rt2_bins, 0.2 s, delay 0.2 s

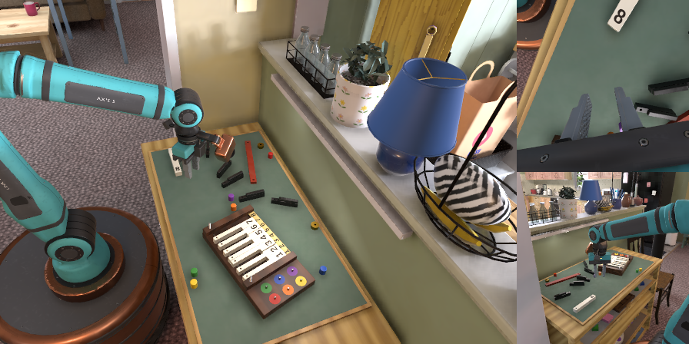R 400 217 99, 0 -1 -100, 10 99 -1, 33. Camera 805 -502 863, -19 70 -68, 95 31 5

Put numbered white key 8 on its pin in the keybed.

0 108 145 125 129 128 98 180
